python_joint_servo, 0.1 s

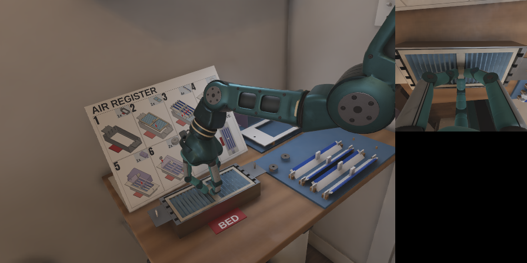R joints -31 14 76 25 -64 139, 407 243 58, -10 -6 -99, -38 -92 9, 9, tips 0 -13 151, 12 7 152, -10 6 151. Torso joints 841. Base. Camera -96 422 525, 83 -27 -49, -37 -92 -12
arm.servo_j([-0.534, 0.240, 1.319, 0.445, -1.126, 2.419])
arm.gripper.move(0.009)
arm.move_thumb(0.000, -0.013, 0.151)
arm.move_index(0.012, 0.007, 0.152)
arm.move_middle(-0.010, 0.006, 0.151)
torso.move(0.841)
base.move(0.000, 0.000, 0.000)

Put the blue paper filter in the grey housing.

arm.servo_j([-0.534, 0.245, 1.265, 0.456, -1.080, 2.394])
arm.gripper.move(0.000)
arm.move_thumb(0.001, 0.001, 0.144)
arm.move_index(-0.006, -0.008, 0.139)
arm.move_middle(0.004, -0.002, 0.143)
